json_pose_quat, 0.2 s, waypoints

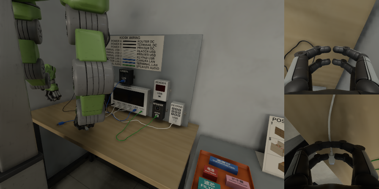R 251 55 890, -2 -4 -100, 90 -44 0, 0, tips 18 -6 128, 18 3 128, -18 14 130, -18 -14 130. L 360 560 922, 4 1 -100, -17 99 0, 3, tips 19 10 131, 18 -10 130, -18 -10 130, -18 9 131. Base. Camera -247 -581 1336, 85 46 -28, 49 -87 6
{"right": {"position": [0.251, 0.055, 0.890], "rotation": [0.013, 0.849, 0.527, -0.019], "gripper": 0.000, "thumb": [0.018, -0.006, 0.128], "index": [0.018, 0.003, 0.128], "middle": [-0.018, 0.014, 0.130], "ring": [-0.018, -0.014, 0.130]}, "left": {"position": [0.360, 0.560, 0.922], "rotation": [0.022, -0.086, 0.996, 0.001], "gripper": 0.003, "thumb": [0.019, 0.010, 0.131], "index": [0.018, -0.010, 0.130], "middle": [-0.018, -0.010, 0.130], "ring": [-0.018, 0.009, 0.131]}, "base": [0.000, 0.000, 0.000]}

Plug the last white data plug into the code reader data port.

{"right": {"position": [0.264, 0.044, 0.895], "rotation": [0.012, 0.871, 0.490, -0.021], "thumb": [0.018, 0.012, 0.115], "index": [0.018, -0.023, 0.105], "middle": [-0.018, -0.016, 0.106], "ring": [-0.018, 0.015, 0.106]}, "left": {"index": [0.018, -0.009, 0.131], "middle": [-0.018, -0.009, 0.131], "ring": [-0.018, 0.010, 0.131]}}
